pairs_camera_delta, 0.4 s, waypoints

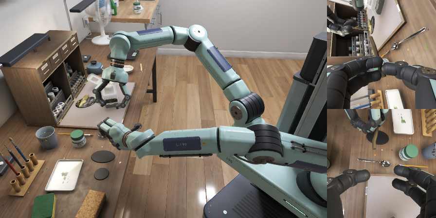R -239 -15 1071, -20 96 19, -98 -20 -3, 45, tips 0 -34 164, 15 33 165, -15 33 166. L -237 100 991, -63 -5 77, 44 80 41, 0, tips 0 12 159, 15 -6 159, -15 -11 160. Camera 775, 0 -80 -60

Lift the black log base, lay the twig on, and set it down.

R: grip=+107 thumb thumb_x=+0 thumb_y=-55 thumb_z=+13 index index_x=+0 index_y=+54 index_z=+13 middle middle_x=+0 middle_y=+54 middle_z=+13 | L: position x=+0 y=+0 z=+0 rotation rx=-0.3 ry=-0.1 rz=-0.5 thumb thumb_x=+0 thumb_y=-3 thumb_z=-2 index index_x=+0 index_y=-1 index_z=+0 middle middle_x=+0 middle_y=+4 middle_z=-2
